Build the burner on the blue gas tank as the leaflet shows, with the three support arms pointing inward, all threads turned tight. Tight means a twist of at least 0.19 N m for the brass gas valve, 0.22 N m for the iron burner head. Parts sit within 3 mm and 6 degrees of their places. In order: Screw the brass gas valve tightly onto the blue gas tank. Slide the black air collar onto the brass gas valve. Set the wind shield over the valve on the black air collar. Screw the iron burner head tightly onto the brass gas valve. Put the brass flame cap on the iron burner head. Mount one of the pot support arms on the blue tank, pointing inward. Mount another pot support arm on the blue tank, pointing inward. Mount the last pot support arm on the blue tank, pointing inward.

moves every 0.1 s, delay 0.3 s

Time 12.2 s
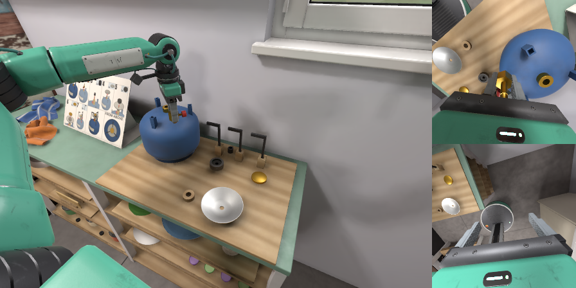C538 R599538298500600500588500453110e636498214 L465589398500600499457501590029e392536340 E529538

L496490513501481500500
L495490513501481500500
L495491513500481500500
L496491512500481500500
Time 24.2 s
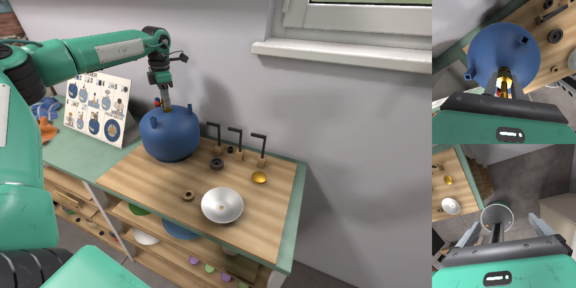C538 R599538298500600500588500453110e636498214 L454588420500600499534500406029e400535344 E529538

L501499498500552499500
L500499498500552499500
L500499498500554499500
L500499498499553500500
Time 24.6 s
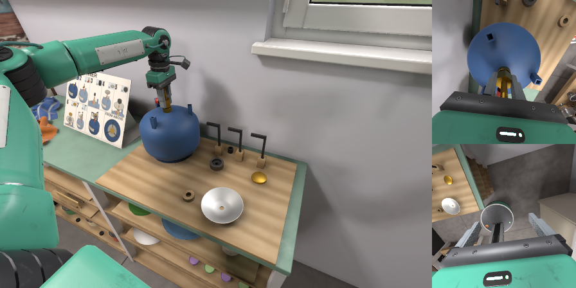C538 R599538298500600500588500453110e636498214 L454588420499600500458500409029e400536344 E529538

L500499498499552500500e503500501
L500499498499553500500
L500499498499553500500
L500499498499553500500
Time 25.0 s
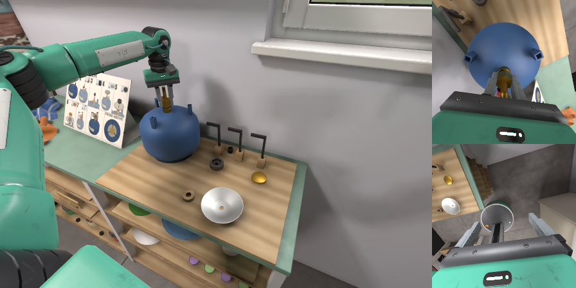C538 R599538298500600500588500453110e636498214 L454588420500600500403500475029e399537345 E529538

L500499498499553500500
L500499498499552500500e503501502
L500499498499541500500
L500499498499520500500
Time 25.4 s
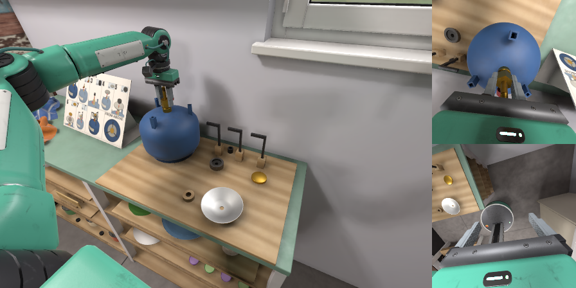C538 R599538298500600500588500453110e636498214 L454588420500600501410500543029e399539345 E529538

hold
hold
L499499498499500500527
hold
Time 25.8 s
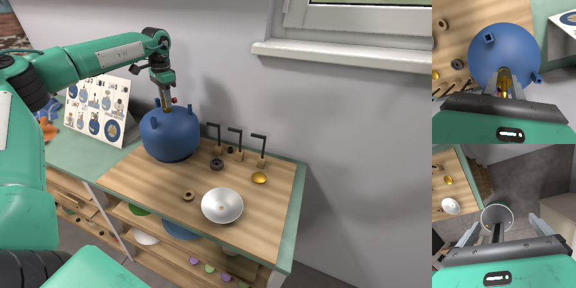C538 R599538298500600500588500453110e636498214 L454589420500600501439500579029e399539345 E529538

L500499498
hold
L501498498500497500540
L500498498500481500540
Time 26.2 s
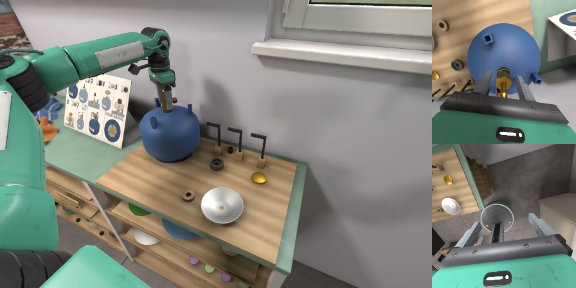C538 R599538298500600500588500453110e636498214 L454589420500600500439500579056e399539345 E529538

L500499499500463500523
L500499499500452500500
L501499499500448501500e504495500
L501498498500446501500
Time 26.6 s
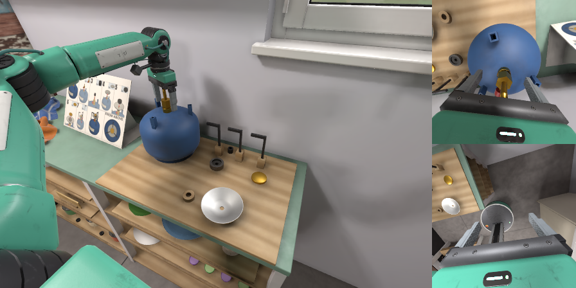C538 R599538298500600500588500453110e636498214 L454589420500600500425500566096e399539345 E529538

L501497498501445500500
L500499498501445500500
L499499499500444500500e504495501
L500499499500445500500
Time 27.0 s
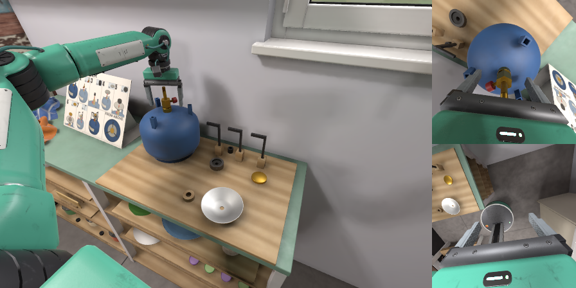C538 R599538298500600500588500453110e636498214 L454588420500600499400500494100e400538345 E529538

L500498499500446501500
L500499498500445501500
L500499498500445500478e504495501
L500499498500445500500
